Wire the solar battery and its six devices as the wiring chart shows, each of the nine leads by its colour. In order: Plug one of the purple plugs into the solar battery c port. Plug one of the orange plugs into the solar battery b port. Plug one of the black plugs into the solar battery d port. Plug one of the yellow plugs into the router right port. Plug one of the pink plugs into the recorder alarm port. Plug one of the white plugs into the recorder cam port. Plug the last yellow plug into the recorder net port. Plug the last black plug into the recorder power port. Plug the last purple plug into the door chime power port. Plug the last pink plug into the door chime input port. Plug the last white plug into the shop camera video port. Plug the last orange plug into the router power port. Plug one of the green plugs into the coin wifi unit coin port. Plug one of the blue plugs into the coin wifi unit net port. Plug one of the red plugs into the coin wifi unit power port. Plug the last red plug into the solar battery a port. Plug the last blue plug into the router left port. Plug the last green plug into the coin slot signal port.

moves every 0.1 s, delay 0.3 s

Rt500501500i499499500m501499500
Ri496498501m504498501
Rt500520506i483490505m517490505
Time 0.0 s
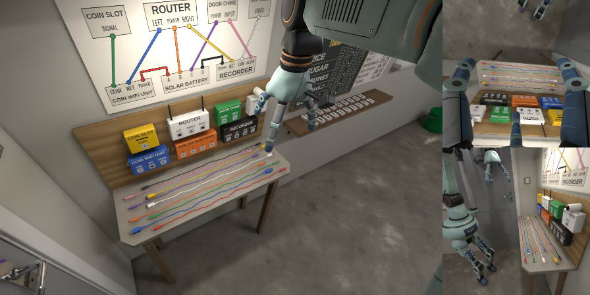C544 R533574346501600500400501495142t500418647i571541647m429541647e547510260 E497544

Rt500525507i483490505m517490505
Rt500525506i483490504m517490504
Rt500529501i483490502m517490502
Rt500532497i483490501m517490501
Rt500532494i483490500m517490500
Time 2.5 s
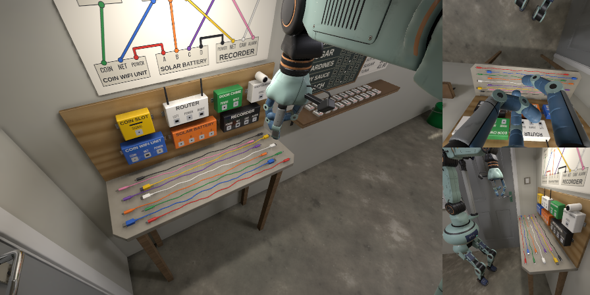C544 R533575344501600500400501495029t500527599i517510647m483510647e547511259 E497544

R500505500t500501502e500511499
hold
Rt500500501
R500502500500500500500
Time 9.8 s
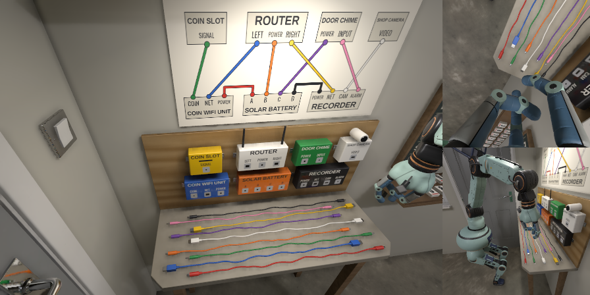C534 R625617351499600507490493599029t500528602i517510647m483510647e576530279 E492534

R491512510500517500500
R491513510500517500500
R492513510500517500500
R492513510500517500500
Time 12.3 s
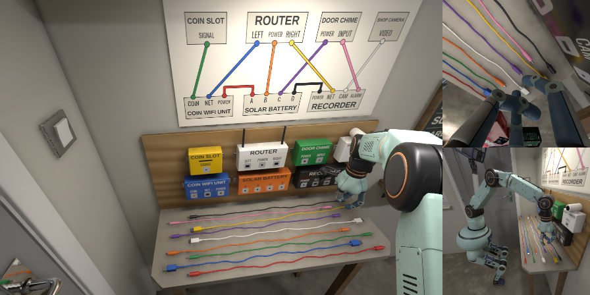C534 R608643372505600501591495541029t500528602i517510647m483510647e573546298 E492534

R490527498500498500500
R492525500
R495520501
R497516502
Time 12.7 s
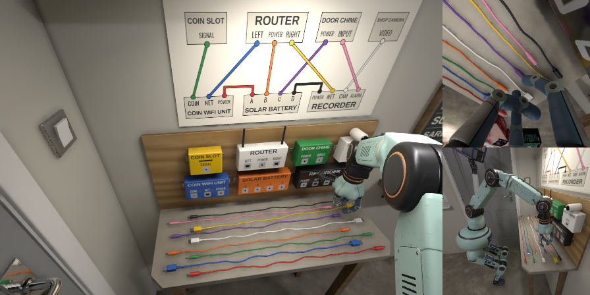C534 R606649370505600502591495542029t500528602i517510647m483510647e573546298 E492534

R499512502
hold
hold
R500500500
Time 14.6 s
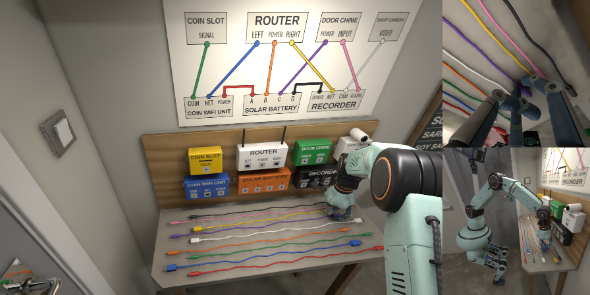C534 R603660371505600502590495543027t500528602i516509647m484509647e573551302 E492534

Rm499501500
hold
R500499500
hold
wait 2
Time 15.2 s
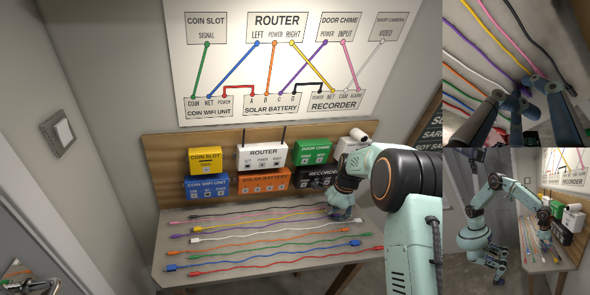C534 R603660371505600502590495543028t500528602i517510647m484510647e573551302 E492534

Ri491495499m509495499
Ri489494497m511494497
Ri488493496m511493496
Ri488493494m512493494
Ri487492492m512493493
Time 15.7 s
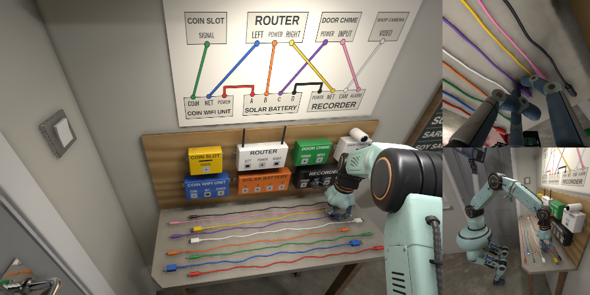C534 R603660371505600502590495543023t500528602i513508647m487508647e573551302 E492534

Ri486493491m514495493
Rt500500499i484496490m516497492
Rt500500497i482499489m518501490
Ri480502489m520502489
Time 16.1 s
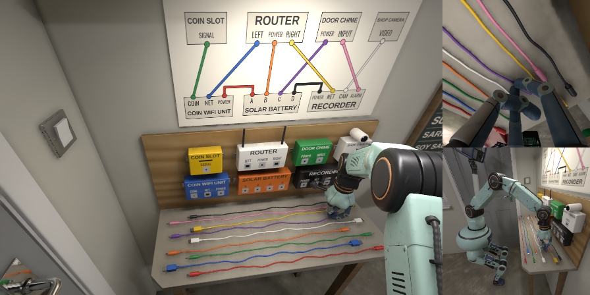C534 R603660371505600502590495543012t500528603i507500644m493500644e573551302 E492534

hold
hold
hold
R500491499
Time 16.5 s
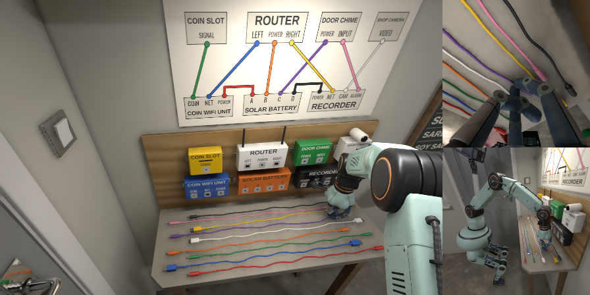C534 R603660371505600502590495543012t500528600i507501644m493501644e573551302 E492534

R500482498500499500500
R497473498500496500500
R493467499500492500500
R489467499500488500500
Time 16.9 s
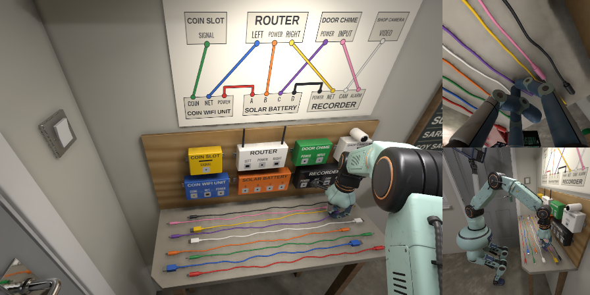C534 R603657371505600502590495543012t500528599i507502644m493502644e572550301 E492534

R485471498500484499500
R480477497500482499500
R475484496500482500500
R472490494500483500500
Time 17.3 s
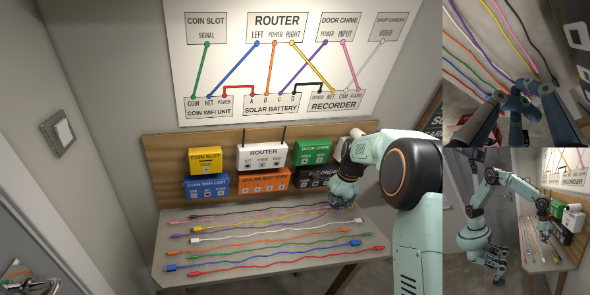C534 R600644370505600503583494555012t500528599i507503644m494502644e570543297 E492534

R469494493500482500500
R467496493500482500500
R466496494500482500500
R467496494500483500500
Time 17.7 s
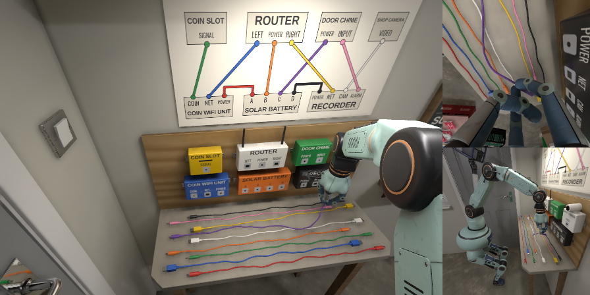C534 R589638368505600505565493576012t500528599i507503644m494503644e564536292 E492534

R468497494500483500500
R468497493500482500500
R468496493500482501500
R467497493500482501500
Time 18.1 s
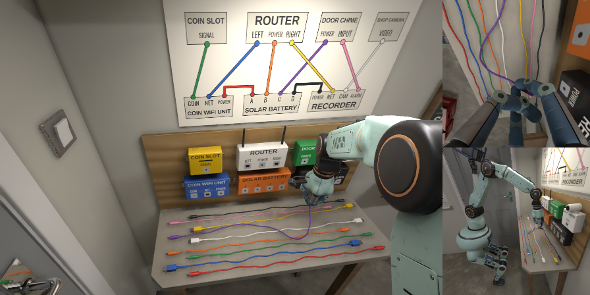C534 R574636365504600507542492590012t500528600i507503644m494503644e558532287 E492534

R468497494500483500500
R467497494500483500500
R468496496501483501500
R471498506501485501500
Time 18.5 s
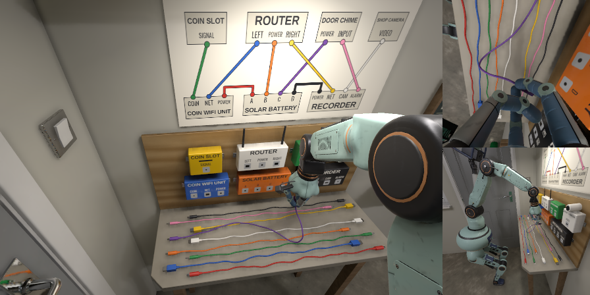C534 R560635362502600508516492598012t500528599i507503644m494503644e552528283 E492534

R474499516500487500500
R483501521499492500500
R493501520
R498501512
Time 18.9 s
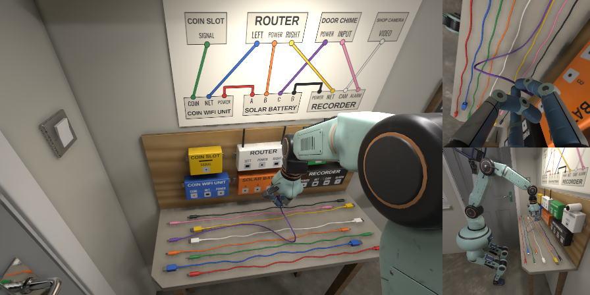C534 R546633363500600509492491599012t500528599i507503644m494503644e548527282 E492534

hold
hold
R500500500501500500500
R500500500
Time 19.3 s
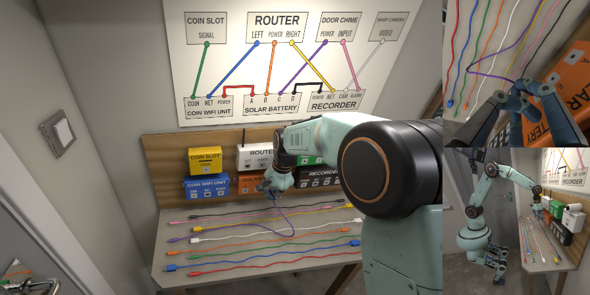C534 R543634369499600508487492599012t500528599i507503644m494503644e547531287 E492534

hold
R500500500
R501502502
R502504503500499500500
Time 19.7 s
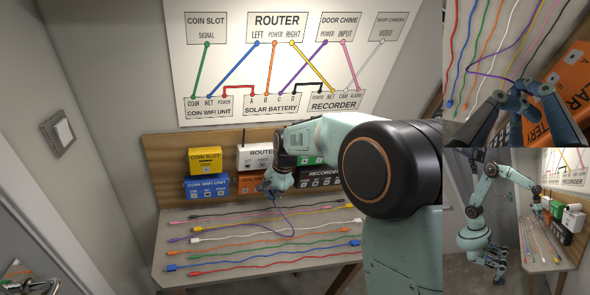C534 R543634369499600509487491599012t500528599i507503644m494503644e547531287 E492534

R503505504
R503504504501499500500
R502504504
R502504504
hold
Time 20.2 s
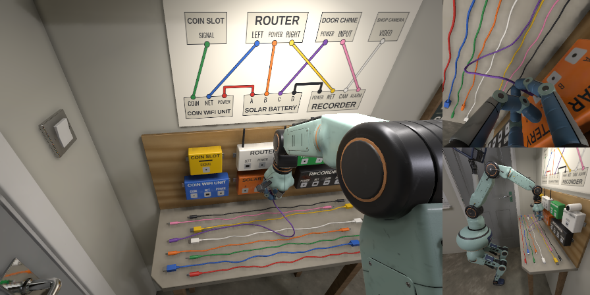C534 R544635370499600509486491599012t500528600i507503644m494503644e547532288 E492534

hold
R500500500
hold
hold
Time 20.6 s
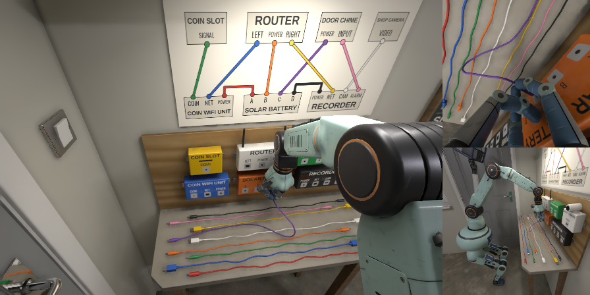C534 R544637372499600509486491599012t500528599i507503644m494503644e547533290 E492534

R501501501
R503502502
R503503503
R501502504t500499500i492497496m508497496
R500499504501500500500i487496493m512495493
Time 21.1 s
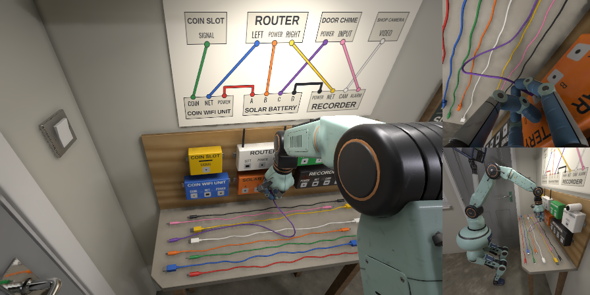C534 R544637372499600509486491599012t500528600i507503644m494503644e547534290 E492534

R499497503504501500500i484496490m515495490
R499496501507501500500i482499490m517498490
R499495500509500501500t500501501i480502489m519501489
R499495500510500501500m520502489
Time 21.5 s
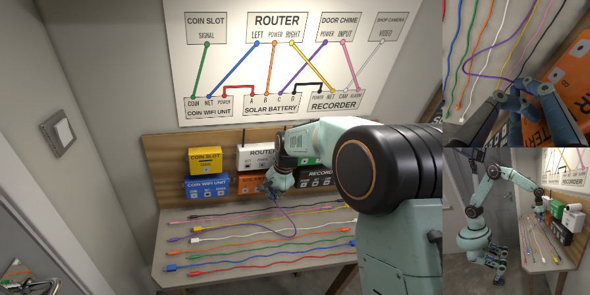C534 R545637374499600510486490599011t500527599i507500644m494500644e548534291 E492534

R499495501511500501500
R498495502509500501500
hold
R499499504502500500500
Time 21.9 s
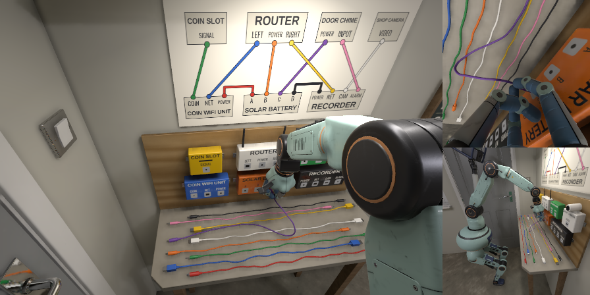C534 R545636374498598521487479597011t500528600i507498644m493499643e548530286 E492534

Rt500499499i489504496m511503496
Ri485505493m515505493
Ri483504491m518503491
Ri481502489m520502489
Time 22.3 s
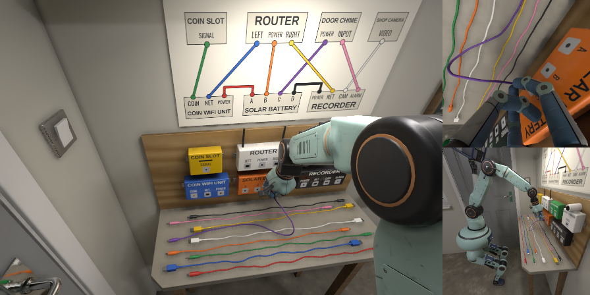C534 R544635374497596529487471595012t500528600i507498643m493498643e547528283 E492534

R499499504t500501501
R499499505
R499499507
R499499508
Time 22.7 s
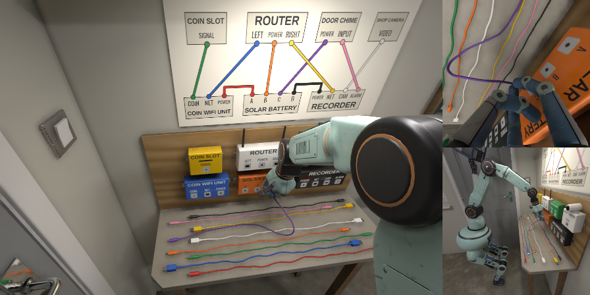C534 R544635374497596529487471595012t500527599i507498643m493499643e547528283 E492534

R499500509
R499500509
R498499509
R498499510
